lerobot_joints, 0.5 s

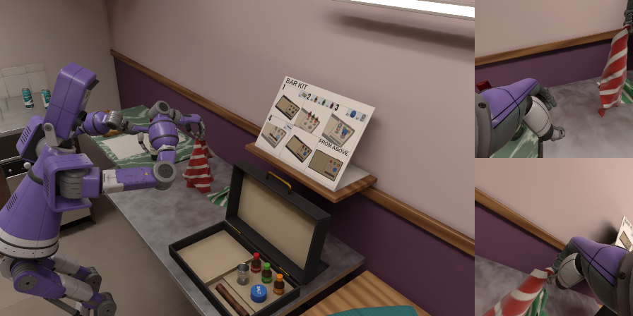R joints 106 17 -50 95 18 -105 54, 643 -84 304, 35 -10 -93, 90 -23 37, 0, tips 14 37 125, 19 50 125, 4 50 126, -12 47 122. L joints 79 63 -45 128 50 -69 74, 520 170 173, 19 -39 -90, -98 -14 -15, 46, tips 15 -16 125, 21 -77 125, 4 -78 125, -13 -78 122. Torso joints 411. Base. Camera -170 -1491 1077, 51 71 -48, 81 -59 0
{"right_j1.pos": 105.7, "right_j2.pos": 17.2, "right_j3.pos": -49.6, "right_j4.pos": 95.2, "right_j5.pos": 18.0, "right_j6.pos": -104.9, "right_j7.pos": 54.4, "right_grip.pos": 0, "right_thumb_x.pos": 13.9, "right_thumb_y.pos": 36.5, "right_thumb_z.pos": 124.5, "right_index_x.pos": 18.7, "right_index_y.pos": 50.4, "right_index_z.pos": 125.0, "right_middle_x.pos": 4.4, "right_middle_y.pos": 50.2, "right_middle_z.pos": 126.0, "right_ring_x.pos": -12.4, "right_ring_y.pos": 46.9, "right_ring_z.pos": 121.9, "left_j1.pos": 79.5, "left_j2.pos": 63.1, "left_j3.pos": -44.5, "left_j4.pos": 128.5, "left_j5.pos": 50.3, "left_j6.pos": -68.6, "left_j7.pos": 73.7, "left_grip.pos": 48, "left_thumb_x.pos": 15.1, "left_thumb_y.pos": -16.2, "left_thumb_z.pos": 124.6, "left_index_x.pos": 20.8, "left_index_y.pos": -77.4, "left_index_z.pos": 125.3, "left_middle_x.pos": 4.0, "left_middle_y.pos": -77.5, "left_middle_z.pos": 125.1, "left_ring_x.pos": -12.8, "left_ring_y.pos": -78.0, "left_ring_z.pos": 121.6, "t1.pos": 411.2, "forward.pos": 0.0, "left.pos": 0.0, "turn_left.pos": 0.0}

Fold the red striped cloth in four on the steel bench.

{"right_j1.pos": 119.3, "right_j2.pos": 11.1, "right_j3.pos": -50.6, "right_j4.pos": 84.7, "right_j5.pos": 11.8, "right_j6.pos": -103.1, "right_j7.pos": 51.9, "right_grip.pos": 0, "right_thumb_x.pos": 17.5, "right_thumb_y.pos": 60.0, "right_thumb_z.pos": 115.1, "right_index_x.pos": 19.3, "right_index_y.pos": 38.1, "right_index_z.pos": 119.6, "right_middle_x.pos": 4.6, "right_middle_y.pos": 42.8, "right_middle_z.pos": 121.5, "right_ring_x.pos": -12.4, "right_ring_y.pos": 46.8, "right_ring_z.pos": 121.9, "left_j1.pos": 76.6, "left_j2.pos": 52.7, "left_j3.pos": -44.2, "left_j4.pos": 134.7, "left_j5.pos": 32.8, "left_j6.pos": -80.8, "left_j7.pos": 100.9, "left_grip.pos": 48, "left_thumb_x.pos": 15.2, "left_thumb_y.pos": -16.0, "left_thumb_z.pos": 124.6, "left_index_x.pos": 20.7, "left_index_y.pos": -77.1, "left_index_z.pos": 125.3, "left_middle_x.pos": 4.1, "left_middle_y.pos": -77.2, "left_middle_z.pos": 125.1, "left_ring_x.pos": -12.8, "left_ring_y.pos": -78.1, "left_ring_z.pos": 121.6, "t1.pos": 411.4, "forward.pos": 0.2, "left.pos": 0.0, "turn_left.pos": 0.0}
